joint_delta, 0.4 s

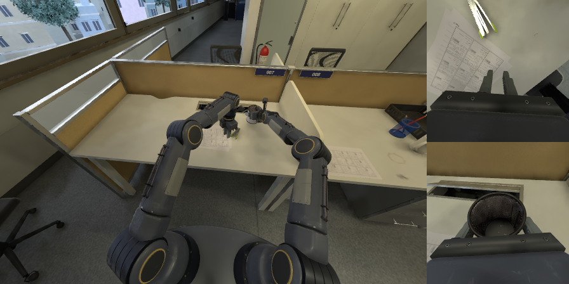R joints 9 72 23 40 -35 14 -10, 860 -172 852, 84 22 -50, 26 -97 -1, 85. L joints -20 72 7 33 -25 83 -28, 643 -5 848, 0 0 -100, -82 -57 0, 21. Torso joints 424. Camera 53 8 1436, 66 7 -75, 11 -99 0

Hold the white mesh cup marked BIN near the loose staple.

R478406389682508394591496 L500499500502500499500500
